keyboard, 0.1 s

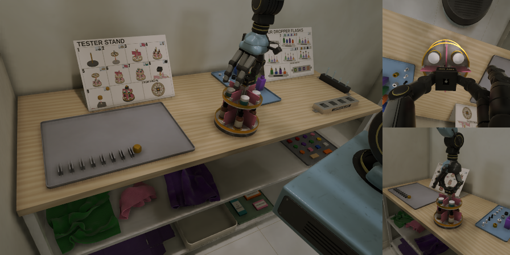R 274 444 968, -1 100 -1, -76 -2 -65, 42, tips 0 -34 175, 30 100 175, 0 31 178, -30 94 176. Camera 684, 6 60 80, 99 -10 0

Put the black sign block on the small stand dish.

> f4 x15
